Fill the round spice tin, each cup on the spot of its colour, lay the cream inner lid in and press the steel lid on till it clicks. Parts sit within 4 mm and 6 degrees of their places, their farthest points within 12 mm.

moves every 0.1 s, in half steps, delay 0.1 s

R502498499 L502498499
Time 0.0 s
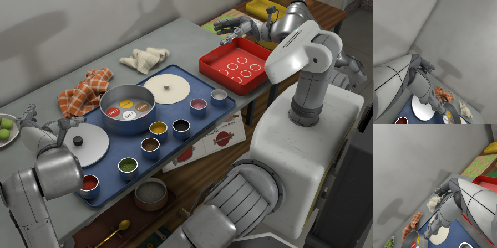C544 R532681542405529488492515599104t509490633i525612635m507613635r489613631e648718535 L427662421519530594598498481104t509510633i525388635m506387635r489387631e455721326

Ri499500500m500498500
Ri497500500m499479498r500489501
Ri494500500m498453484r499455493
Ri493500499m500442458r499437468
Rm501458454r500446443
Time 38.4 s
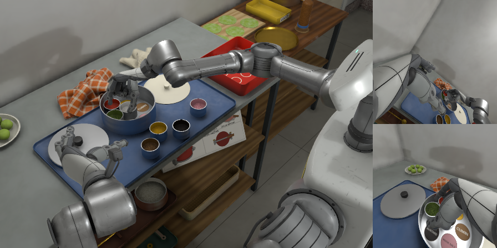C544 R452718493474587458415500553039t512512634i516589635m507547578r489544570e572695526 L454662402519530594598498481104t509510633i525388635m506387635r489387631e481721307

R600498482497492499500m500500501
R600500482499492498500
R602500481499492498500
R602502481499492498500
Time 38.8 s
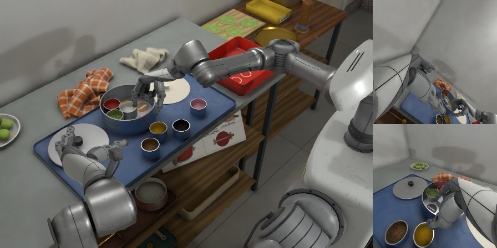C544 R476717489475587457412499548039t512512634i516589635m507547580r489543571e593698535 L454662402519530594598498481104t509510633i525388635m506387635r489387631e481721307

R600506482499492498500
R588516485499492498500
R571526487499494498500
R545528492499496498500e539508504
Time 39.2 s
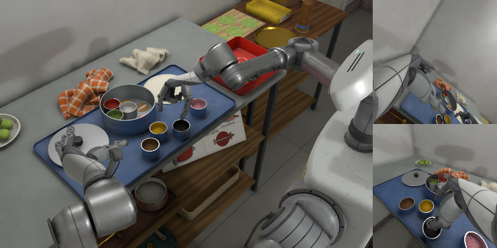C544 R496720485477587456410499544039t512512634i516589635m507547580r489543571e608700538 L454662402519530594598498481104t509510633i525388635m506387635r489387631e481721307

R521526497e521506501
R506518499
R502508499
R502500499500498500500
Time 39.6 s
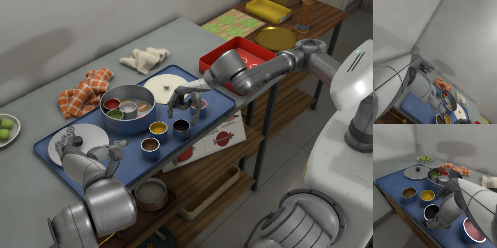C544 R500724484479587455410500543039t512512634i516589635m507547580r489543571e611701538 L454662402519530594598498481104t509510633i525388635m506387635r489387631e481721307

hold
hold
R502512499t499498500i500503500
R500524500
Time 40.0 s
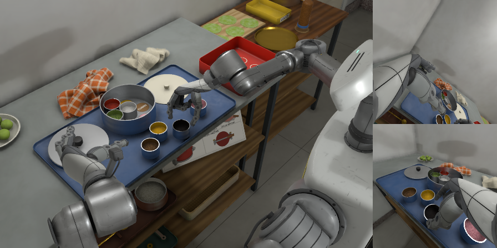C544 R500724484479587455409500542039t512512634i516589635m507547580r489543571e611701538 L454662402519530594598498481104t509510633i525388635m506387635r489387631e481721307

R502528499i500502500
R504524498
R502516499
hold
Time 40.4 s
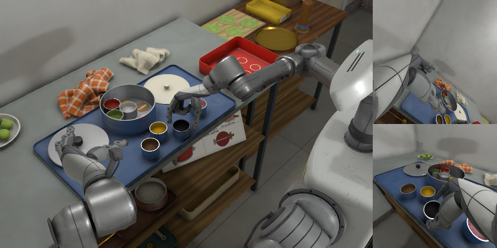C544 R500730484479587455409500542042t512511634i516592635m507547580r489543571e612705537 L454662402519530594598498481104t509510633i525388635m506387635r489387631e481721307

R503502501
hold
hold
hold
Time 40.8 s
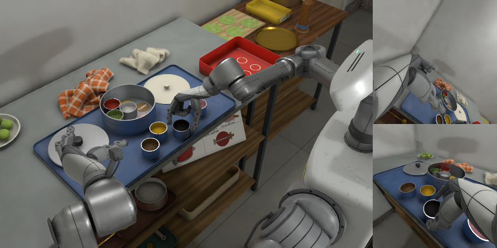C544 R500731484479587455409500542042t512511634i516592635m507547580r489543571e612705537 L454662402519530594598498481104t509510633i525388635m506387635r489387631e481721307

R502498499t500502500i500496500
Rt501505500i500495500
Rt501508500i500495500
Rt500503500i500495500
Rt499497500i500495500
Rt500509499i501487499m500500499r500500499
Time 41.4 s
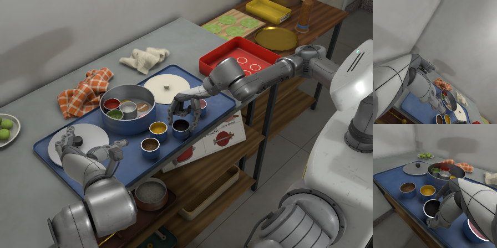C544 R500731484479587455409500542035t513515634i516587635m507547580r489543571e612705537 L454662402519530594598498481104t509510633i525388635m506387635r489387631e481721307

Rt502526496i503475495m500500496r500500497
Rt503538491i504467491
R502488499500496500500t503535492i504469492m500500497r500500497
R500472500500490500500t503533493m500500497r500500497
